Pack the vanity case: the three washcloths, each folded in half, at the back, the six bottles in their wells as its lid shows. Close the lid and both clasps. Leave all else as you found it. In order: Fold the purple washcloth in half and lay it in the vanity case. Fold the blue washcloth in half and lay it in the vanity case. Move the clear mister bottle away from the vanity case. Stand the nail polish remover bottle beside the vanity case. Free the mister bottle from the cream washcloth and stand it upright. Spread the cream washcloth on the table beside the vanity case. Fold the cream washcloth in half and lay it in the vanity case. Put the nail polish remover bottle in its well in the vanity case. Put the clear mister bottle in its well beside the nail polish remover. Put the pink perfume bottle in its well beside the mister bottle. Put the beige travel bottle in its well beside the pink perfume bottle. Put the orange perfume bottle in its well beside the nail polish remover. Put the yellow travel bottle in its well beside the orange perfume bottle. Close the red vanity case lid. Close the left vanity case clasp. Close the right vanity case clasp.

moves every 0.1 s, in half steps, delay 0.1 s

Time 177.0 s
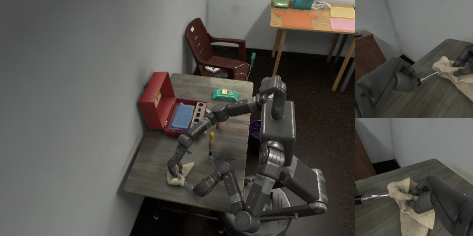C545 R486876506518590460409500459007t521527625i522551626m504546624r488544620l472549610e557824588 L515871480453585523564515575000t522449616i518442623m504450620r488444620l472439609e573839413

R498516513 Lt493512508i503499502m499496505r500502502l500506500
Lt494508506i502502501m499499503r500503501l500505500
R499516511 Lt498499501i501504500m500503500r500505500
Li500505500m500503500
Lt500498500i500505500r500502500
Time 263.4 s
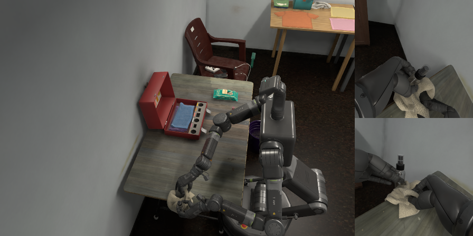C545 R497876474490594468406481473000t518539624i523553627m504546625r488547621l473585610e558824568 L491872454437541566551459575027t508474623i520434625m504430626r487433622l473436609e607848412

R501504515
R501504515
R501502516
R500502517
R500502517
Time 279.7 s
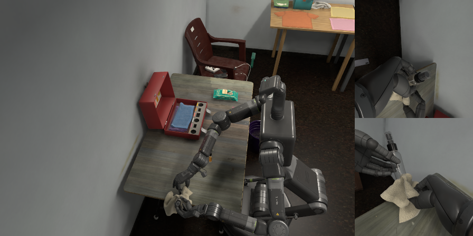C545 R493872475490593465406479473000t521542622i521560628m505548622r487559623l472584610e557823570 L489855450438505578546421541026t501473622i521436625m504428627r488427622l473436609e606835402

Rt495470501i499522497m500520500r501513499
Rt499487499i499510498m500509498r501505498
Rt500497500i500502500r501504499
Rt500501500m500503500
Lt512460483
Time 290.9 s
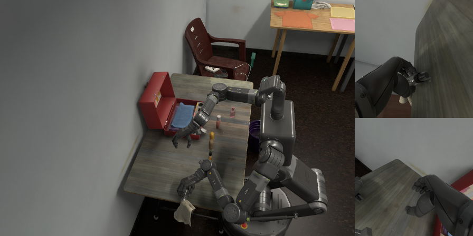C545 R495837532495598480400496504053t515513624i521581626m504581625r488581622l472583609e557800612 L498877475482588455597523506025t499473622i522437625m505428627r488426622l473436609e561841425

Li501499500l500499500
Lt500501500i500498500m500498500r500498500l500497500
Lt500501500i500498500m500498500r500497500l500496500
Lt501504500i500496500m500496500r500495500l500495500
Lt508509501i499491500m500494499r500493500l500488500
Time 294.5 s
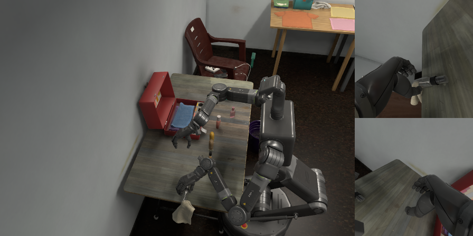C545 R495837531495598480400496504057t515511624i521583626m504583625r488583622l472585609e556800611 L497864472486594470597520516043t515482625i521425625m504424626r488424622l473422609e568847426

R503504484 L501474472527490503500
R504506480496502499500 L504480469527490505500
R505508477495502498500 L505486466526490508500e538488463
R505508477495500498500 L505488465526488508500
R504508475495500498500 L505490465526488508500
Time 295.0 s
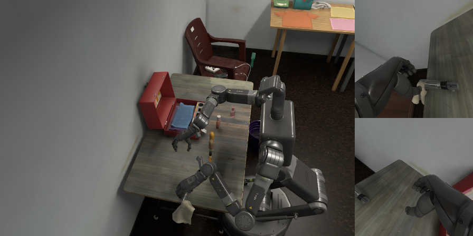C545 R495839526496597478400497505057t515511624i521583626m504583625r488583622l472585609e555802608 L498859466484598491594518528043t515482625i521425625m504424626r488424622l473422609e574845419

R504510475495502498500 L505492466528490507500
R504510475 L507492464526490508500
R504508475496500499500 L507490464526488508500
R505508477495500498500 L507490464526488508500
R505510477495502498500 L505492466526490508500
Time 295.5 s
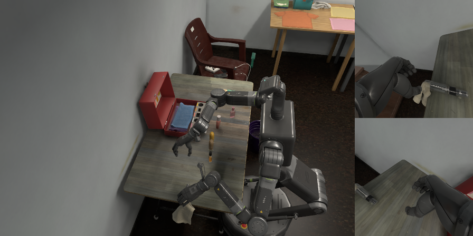C545 R496842519498597474400499505057t515511624i521583626m504583625r488583622l472585609e554805603 L498857457477596514590515542043t515482625i521425625m504424626r488424622l473422609e587844412

R504510475495502498500 L505492466526490508500
R504508475495500498500 L507492464528488507500
R504508475496500499500e496502482 L507494464526488508500
R504510475496502499500 L508498468526490508500
R505512473495502498500 L510502469527490510500
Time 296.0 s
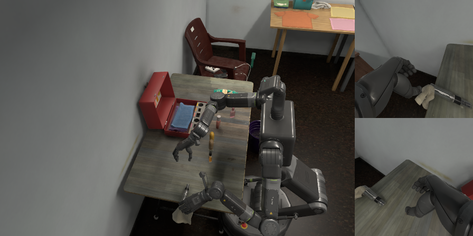C545 R496845511500595469400502506057t515511624i521583626m504583625r488583622l472585609e553807597 L499855447467587536583508555043t515482625i521425625m504424626r488424622l473422609e603848413

R505514473495500498500 L514508472525488510500e556520521
R507516470493500498500 L517518475522488514500
R508518468493502498500 L520526478520488516500
R508522468493502498500e498510475 L521532482521488518500
R509522465493500498500e496496476 L522532484522488520500
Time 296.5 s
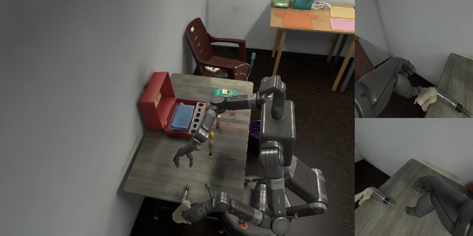C545 R498850503502593464400505507057t515511624i521583626m504583625r488583622l472585609e553811591 L502859441453573550576505564043t515482625i521425625m504424626r488424622l473422609e619855422

R508522468493502498500e496494476 L523534481519486519500
R507520466493502498500 L523534481519486519500
R506522468 L522536484521488518500
R508522468496500499500 L523536486521488518500
R507522466493502498500 L522534484519488519500
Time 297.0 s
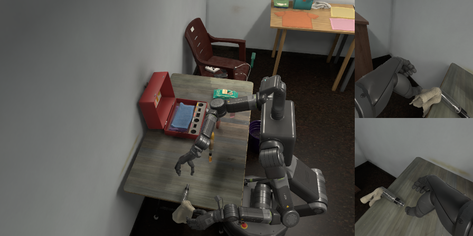C545 R499856493503591460401507508057t515511624i521583626m504583625r488583622l472585609e553812585 L507868436436553556568504574043t515482625i521425625m504424626r488424622l473422609e633858434

R507522466493502498500 L521532486519488519500
R507520470493500498500 L519532487518488515500
R505516477 L515526488515490512500
R503510484496502499500 L512518492511494509500
R502506489 L507510495507496508500
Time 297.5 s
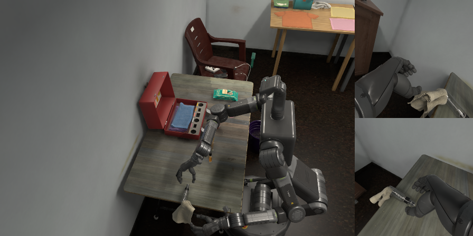C545 R501861486505589455401509508057t515511624i521583626m504583625r488583622l472585609e554816580 L511875432425535556560501580043t515482625i521425625m504424626r488424622l473422609e640858437

R501502496 L504504499
hold
L501498502502500499500
hold
L501498502500500500500
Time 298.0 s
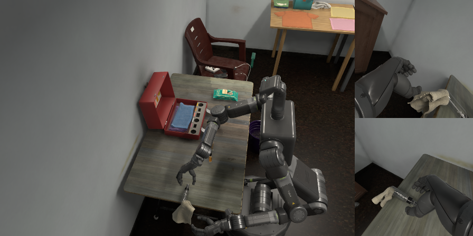C545 R501862484504589454401509508057t515511624i521583626m504583625r488583622l472585609e554817578 L512877431423531555558500581043t515482625i521425625m504424626r488424622l473422609e641856436

hold
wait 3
R498500501t500502500i500499500r500497500l500497500 L499498503500502500500t500505500i500494501m500495500r500495500l500494500
R499502498t501509500i500496500m500498500 L496498501500504500500t500510500i500489501m500490500r500490500l500490500
R501504496t500502500i500498500r500498500 L494498500497508499500l500492500
R500506494501502502500t500507500i500496500m500497500 L492500501497512499500
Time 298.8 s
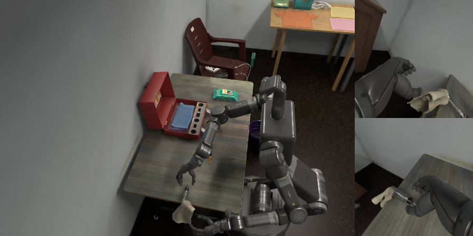C545 R501863483504589454401509508050t515516624i521580626m504582625r488581622l472582609e554817578 L512877431424531557560500580057t515489625i521417626m504417626r488416622l472413610e640855434

R497508492t500498500i500499500 L488502502497516497500l500499500
R497510491499504503500m500499500 L486504503497518497500
R497512491499504504500i500501500 L484504503497520497500
R498514488501504504500 L484504503497522497500l500499500
R498514488501504502500 L485506505497524497500l500501500
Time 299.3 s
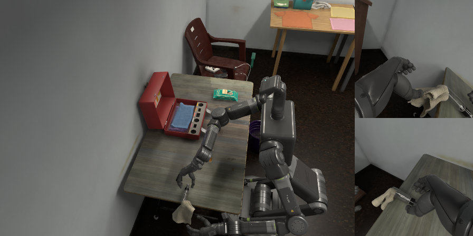C545 R500866481501589454401507511050t515515624i521579626m504580625r488581622l472582609e555819574 L509879432434534567572501570063t515492625i521414626m504414626r488414622l472411609e633842414

R497512491499504503500e500500481 L483506506497522497500
R497512491499504504500 L483504506497522497500l500499500
R497512491 L484504508497522497500l500498499
R499512492501502502500 L484504510497522497500
R500512494501502502500 L482504510495524498500l499498499
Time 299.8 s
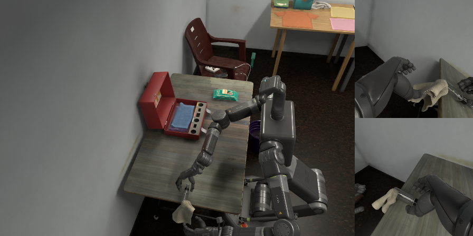C545 R499870477497589455401504514050t515514624i521580626m504580625r488581622l472582609e556820569 L504881434452538579586500552063t515492625i521414626m504414626r488414622l474415610e608817394

R499512492501504504500 L482504510495524498500l499498499
R498514494 L485504512497522499500l500498499
R500512494499502504500 L485504512497520499500l500498499
R501510496499502504500 L487504511496520499500l500498499
R501508496 L488504508496518499500
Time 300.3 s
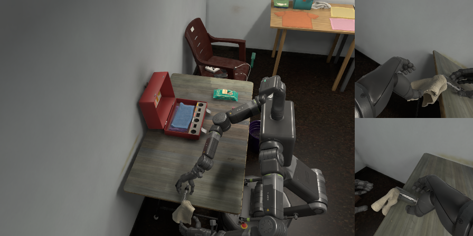C545 R498874475494589455401501516050t515514624i521580626m504580625r488581622l472582609e557822566 L501883436468541586594500535063t515492625i521414626m504414626r488414622l474417611e594811393

R501506496501502502500 L490502508497514499500
R501504497 L494500506497510499500
R502502499 Ll499496499
L501498502500502500500
R503498501
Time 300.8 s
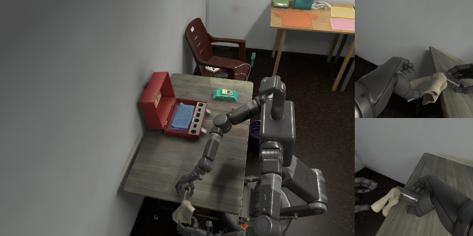C545 R498876474492589455402500518050t515514624i521580626m504580625r488581622l472582609e558823564 L499884438477542588597500525063t515492625i521414626m504414626r488414622l474418611e589812394

Ll499497499
hold
Rt500503500i500497500m500497500r500497500l500496500
Rt500505500i500495500m500495500r500495500l500493500
Ri500495500m500495500r500495500l500493500
Rt500504500i500495500m500495500r500495500l500494500
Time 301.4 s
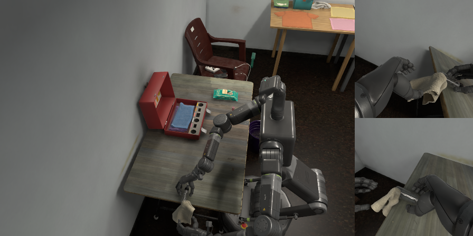C545 R498876474492589455402500518042t515518624i521575626m504575625r488576622l472576609e558823564 L499884438477542588597500525063t515492625i521414626m504414626r488414622l474418611e589813394

Rt500504500i500494500m500495500r500495500l500494500
Rt500504500i500494500m500495500r500495500l500494500
Rt499504500i500494500m500495500r500495500l500494500
Rt499504500i500494500m500495500r500495500l501495500
Rt500499500i500499500m500495500r500495500l501495500
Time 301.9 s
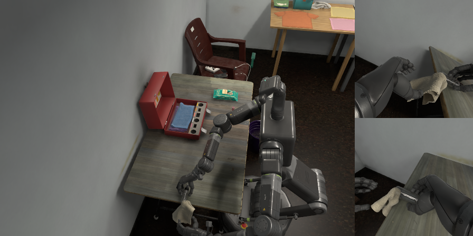C545 R498876474492589455402500518032t515522625i521568626m504569625r488569622l472567609e558823564 L499884438477542588597500525063t515492625i521414626m504414626r488414622l474418611e589813394

Rt501517496i499491497m500497498r500494500l500498500
Rt503534488i499483494m500493497
Rt505545479i499477491m500490495
Rt505542481i499476491m500488495
Ri499473490m501485495r500498500l500499500
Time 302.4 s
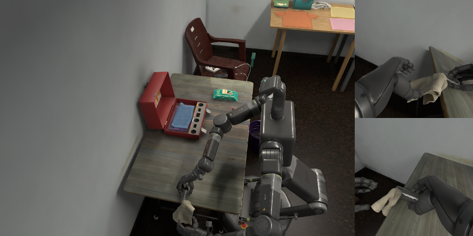C545 R498876474492589455402500518027t515527623i520569626m504569625r488563622l472564609e558823564 L499884438477542588597500525063t515492625i521414626m504414626r488414622l474418611e589813394

Rt504539482r500493498
Rm501485494
hold
Ri502472490r500499499
hold
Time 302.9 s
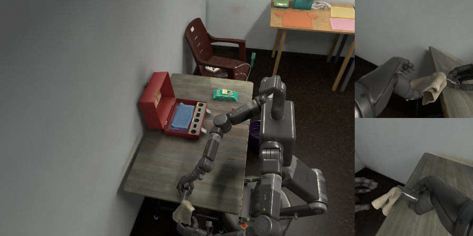C545 R498876474492589455402500518027t516526624i519569625m504568625r487560621l472564609e558823564 L499884438477542588597500525063t515492625i521414626m504414626r488414622l474418611e589813394

hold
Ri496474490r501495498
hold
hold
hold
